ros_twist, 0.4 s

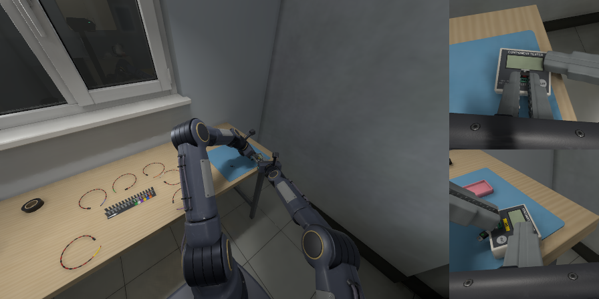R 575 457 33, 53 79 -32, 83 -56 0, 0. L 554 502 43, 67 -22 -71, -31 -95 -1, 9. Camera 22 72 619, 45 63 -63, 81 -58 0

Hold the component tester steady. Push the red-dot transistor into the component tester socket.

right_twist: {linear: {x: 0.000, y: 0.000, z: 0.000}, angular: {x: 0.00, y: 0.00, z: 0.00}}
right_gripper: {position: 0.000}
left_twist: {linear: {x: -0.001, y: 0.000, z: -0.020}, angular: {x: 0.00, y: 0.00, z: 0.00}}
left_gripper: {position: 0.000}
